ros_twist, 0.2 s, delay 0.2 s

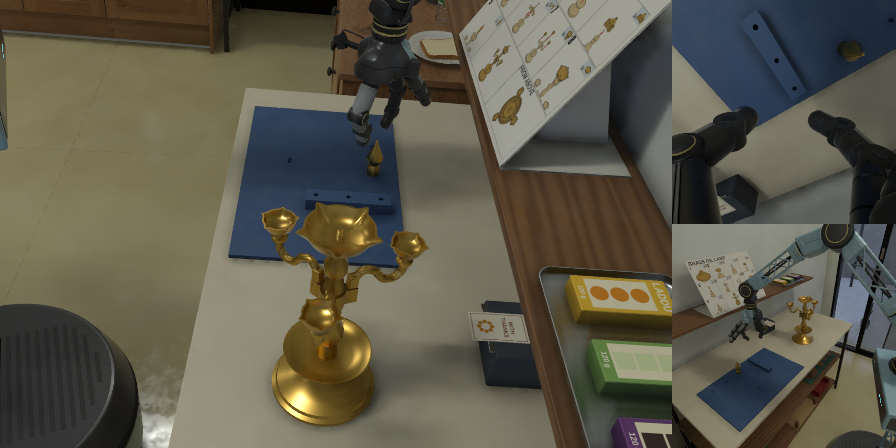R 794 -168 210, -1 0 -100, 83 56 -1, 50, tips 0 -38 176, 30 125 157, 0 35 178, -30 125 157. Camera 301 -1159 906, 31 70 -65, 94 -34 8

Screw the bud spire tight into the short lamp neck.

twist: {linear: {x: 0.098, y: 0.170, z: -0.123}, angular: {x: -0.01, y: 0.04, z: 0.97}}
gripper: {position: 0.050}
thumb: {thumb_x: 0.000, thumb_y: 0.000, thumb_z: 0.000}
index: {index_x: 0.000, index_y: 0.000, index_z: 0.000}
middle: {middle_x: 0.000, middle_y: 0.000, middle_z: 0.000}
ring: {ring_x: 0.000, ring_y: 0.000, ring_z: 0.000}
